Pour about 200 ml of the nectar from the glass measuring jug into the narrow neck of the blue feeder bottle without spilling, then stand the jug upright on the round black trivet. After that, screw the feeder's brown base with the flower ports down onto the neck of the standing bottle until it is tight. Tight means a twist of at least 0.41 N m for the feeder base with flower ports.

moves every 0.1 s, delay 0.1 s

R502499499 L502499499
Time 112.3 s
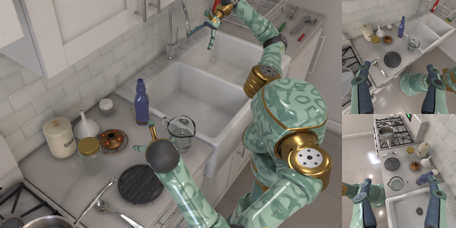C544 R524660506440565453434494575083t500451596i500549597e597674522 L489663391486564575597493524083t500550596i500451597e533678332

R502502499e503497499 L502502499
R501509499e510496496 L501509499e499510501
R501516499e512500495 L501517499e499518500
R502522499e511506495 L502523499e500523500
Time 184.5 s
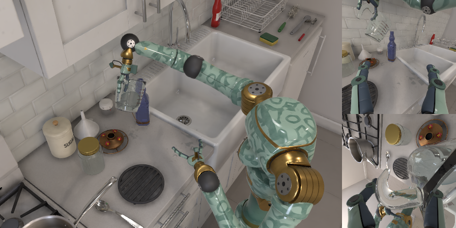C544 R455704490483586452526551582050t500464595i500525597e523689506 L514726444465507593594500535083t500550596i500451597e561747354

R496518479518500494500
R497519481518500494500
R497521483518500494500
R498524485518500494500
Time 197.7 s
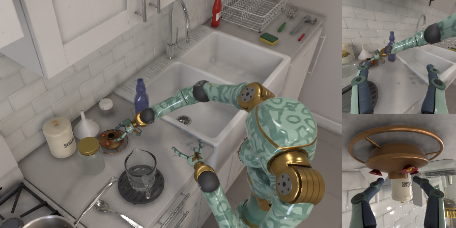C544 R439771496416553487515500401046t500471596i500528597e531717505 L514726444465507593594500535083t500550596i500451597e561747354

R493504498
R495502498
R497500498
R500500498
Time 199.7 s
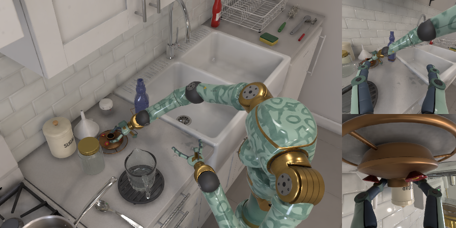C544 R436773495416553487515500401033t500478597i500522597e525715501 L514726444465507593594500535083t500550596i500451597e561747354

Rt500501499i500498499
Rt500512497i500481494
Rt500523491i500467483
Rt500530484i500461473
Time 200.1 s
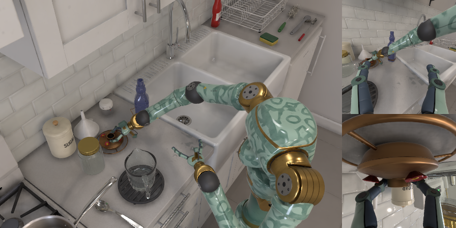C544 R436773495416553487515500401029t500479596i500519597e525715501 L514726444465507593594500535083t500550596i500451597e561747354

hold
Rt500530484i500461474
Ri500461473
hold
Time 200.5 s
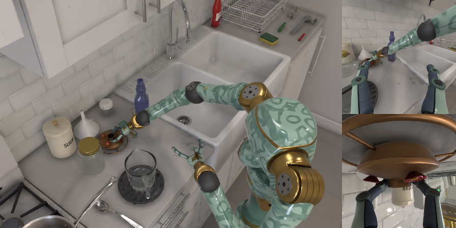C544 R436773495416553487515500401028t500481596i500519596e525715501 L514726444465507593594500535083t500550596i500451597e561747354

hold
hold
hold
hold
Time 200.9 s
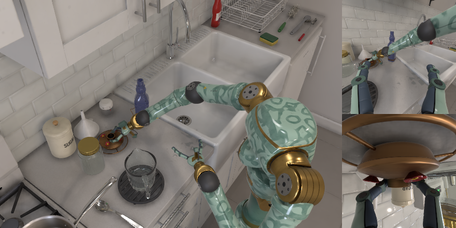C544 R436773495416553487515500401028t500481596i500519596e525715501 L514726444465507593594500535083t500550596i500451597e561747354

hold
hold
hold
Re497497499
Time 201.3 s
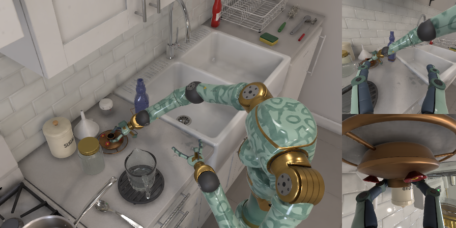C544 R436773495416553487515500401028t500481596i500519596e525715501 L514726444465507593594500535083t500550596i500451597e561747354

Re495495498
R502498498500500501500e494493498
R502497498e495492498
R503490499e499490504
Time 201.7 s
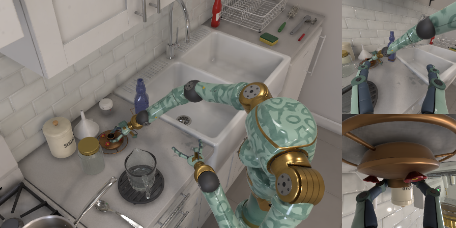C544 R436773495416553487515500401028t500481596i500519596e524713500 L514726444465507593594500535083t500550596i500451597e561747354

R505481498
R507472498501500500500
R508466498503501500500
R508467499507503501500e495458505
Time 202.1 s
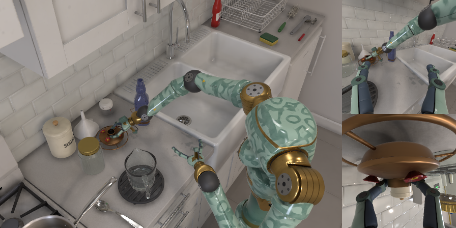C544 R438764495416553487516501401028t500481596i500519596e523704504 L514726444465507593594500535083t500550596i500451597e561747354

R507471499514504502500e493462498
R506476500518505502500e494472496
R504481500519505501500e497483497
R504484499519505501500e498491498
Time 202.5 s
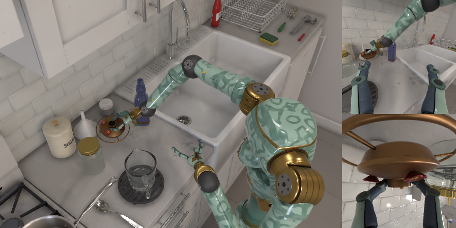C544 R440752495414551506508526404028t500481596i500519596e521686505 L514726444465507593594500535083t500550596i500451597e561747354

R504485498519505501500e498495498
R504484497518504501500e498495496
R505485497518504501500e497498497
R505485497519504500500e498500498
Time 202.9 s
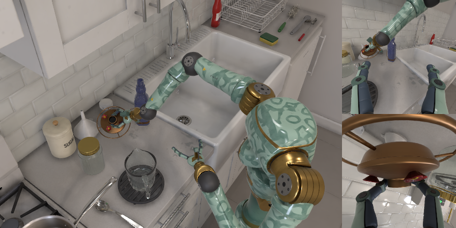C544 R441747495415546523502548412028t500481596i500519596e521684504 L514726444465507593594500535083t500550596i500451597e561747354

R505485497519505500500e498502498
R505485497519505500500e497503498
R506485497518504499500e497504498
R506484497518504499500e498506498 Le498499500
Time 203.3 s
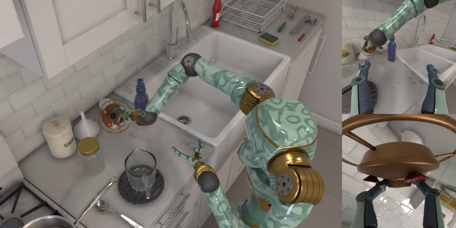C544 R443740495417538542497571430028t500481596i500519596e520684504 L514726444465507593594500535083t500550596i500451597e561747354

R506485497519504499500e497508497
R507485498519505499500e498507497
R507485497518505498500e498509498
R507485498518504498500e498508498 Le498500500
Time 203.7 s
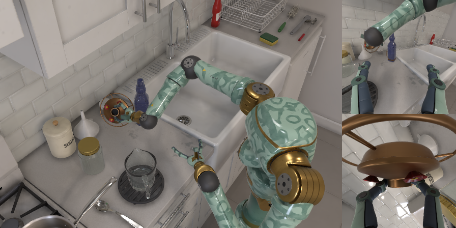C544 R446733494422524558495590456028t500481596i500519596e520688503 L514726444465507593594500535083t500550596i500451597e561748354

R507485498518504498500e499508498
R508485498518504497500e497504496
R508486498518505497500
R508485498518505497500
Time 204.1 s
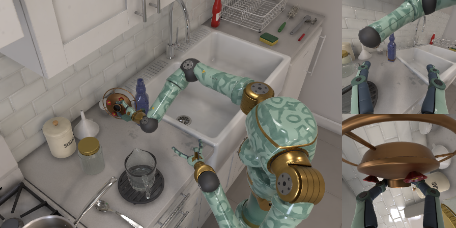C544 R449727494427510568497598482028t500481596i500519596e519690502 L514726444465507593594500535083t500550596i500451597e561747354

R508485499518504496500
R509485500518504496500e499501499
R509485500518505496500e500502500
R509485500518505495500e500502500
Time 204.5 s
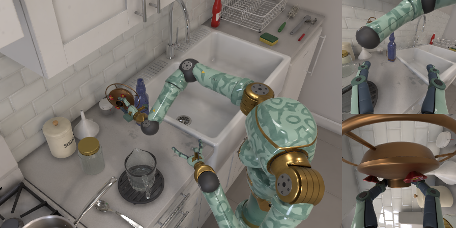C544 R452721494432495573503599510028t500481596i500519596e518689502 L514726444465507593594500535083t500550596i500451597e561748354

R508485501518504495500e501501501
R509486502518504495500e502502502
R509487503517504495500e502502502
R509490504517505494500e503505503
